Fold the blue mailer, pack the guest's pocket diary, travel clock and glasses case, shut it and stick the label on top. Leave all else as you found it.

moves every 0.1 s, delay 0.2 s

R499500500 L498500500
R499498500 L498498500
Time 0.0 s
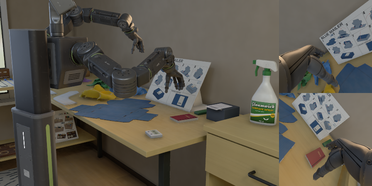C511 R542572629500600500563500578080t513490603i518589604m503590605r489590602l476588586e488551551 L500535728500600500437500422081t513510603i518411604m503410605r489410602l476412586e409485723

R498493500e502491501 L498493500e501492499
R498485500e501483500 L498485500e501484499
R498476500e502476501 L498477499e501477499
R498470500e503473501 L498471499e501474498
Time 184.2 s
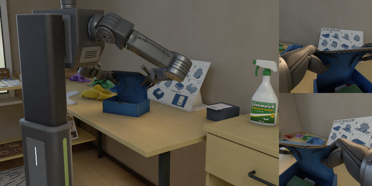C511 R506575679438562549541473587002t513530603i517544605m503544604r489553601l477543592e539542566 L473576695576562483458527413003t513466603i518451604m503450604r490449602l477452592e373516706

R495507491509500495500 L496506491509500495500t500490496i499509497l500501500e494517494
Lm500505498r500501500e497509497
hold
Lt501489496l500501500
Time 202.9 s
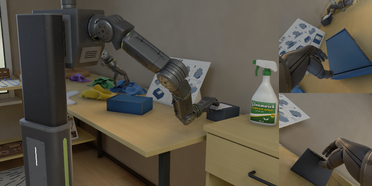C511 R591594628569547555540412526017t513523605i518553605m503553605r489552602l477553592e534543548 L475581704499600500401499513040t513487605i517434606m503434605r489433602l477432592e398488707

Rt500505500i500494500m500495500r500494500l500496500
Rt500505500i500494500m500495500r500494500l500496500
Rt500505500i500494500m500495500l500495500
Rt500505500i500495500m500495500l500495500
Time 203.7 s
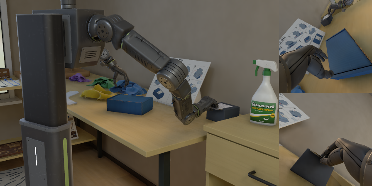C511 R591594627569547555539412526002t513530605i518544606m503545606r489544603l477544592e534542548 L475581704499600500401499513040t513487605i517434606m503434605r489433602l477432592e398488707

Rt502515494i499489496m501493497r501496499
Rr501496498
R499501500r501496498
R500494501t501513495
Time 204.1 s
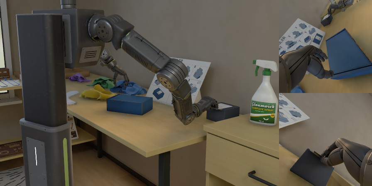C511 R591594628569547555539412526000t513533604i519543606m504544605r489543603l477540592e534542548 L475581704499600500401499513040t513487605i517434606m503434605r489433602l477432592e398488707

R500485501
R501476502
R502469502
R503465502
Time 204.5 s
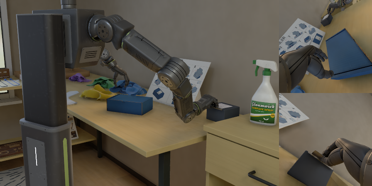C511 R592590628569547555540412526000t513533604i519542605m504542605r490540601l477540592e535539546 L475581704499600500401499513040t513487605i517434606m503434605r489433602l477432592e398488707

R502464501
R495464498
R485465494
R469471498501497499500
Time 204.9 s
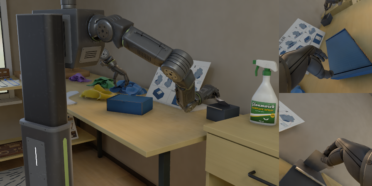C511 R592577628569547555540412526000t513534604i519542605m504543605r490539601l477540592e538531542 L475581704499600500401499513040t513487605i517434606m503434605r489433602l477432592e398488707

R455480508501495499500
R446491520500492500500
R444497528500491500500e499509505
R443501532500490500500e498516509
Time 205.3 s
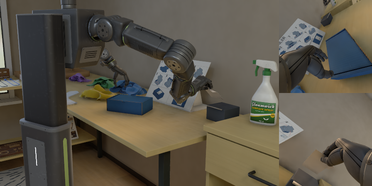C511 R579568630566547558538412528000t513534604i519542605m504543605r490539601l477540592e539524538 L475581704499600500401499513040t513487605i517434606m503434605r489433602l477432592e398488707

R443502534501490499500
R442502534501490500500
R442502534501490500500
R442502534500490500500
